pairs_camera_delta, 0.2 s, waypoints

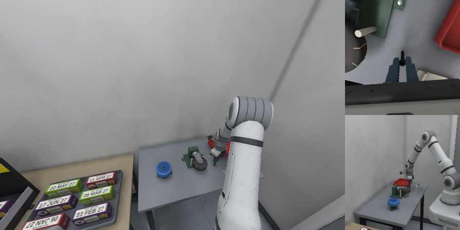R 301 314 798, 0 86 51, 80 -31 51, 12. Camera 744, 0 -86 -52

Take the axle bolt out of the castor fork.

position x=+0 y=+0 z=+0 rotation rx=+0.2 ry=-0.9 rz=-0.1 grip=+12
